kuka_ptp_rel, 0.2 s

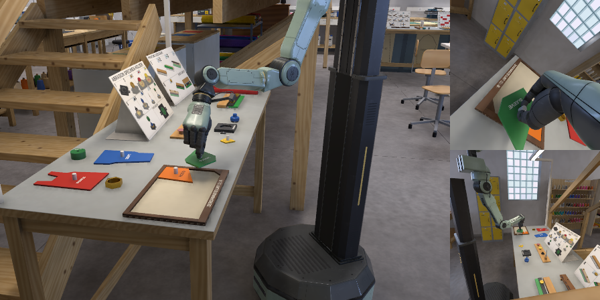R joints -12 18 81 27 -70 -50, 635 219 82, 6 0 -100, 52 85 4, 2, tips 20 41 148, 22 70 149, 9 55 76, -14 52 68. Torso joints 817. Base. Camera 978 1441 585, -31 -88 -36, -94 33 0

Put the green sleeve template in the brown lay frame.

PTP_REL {A1 -0.57, A2 4.81, A3 -7.33, A4 4.86, A5 -4.08, A6 -12.66}
GRIP(0.0)
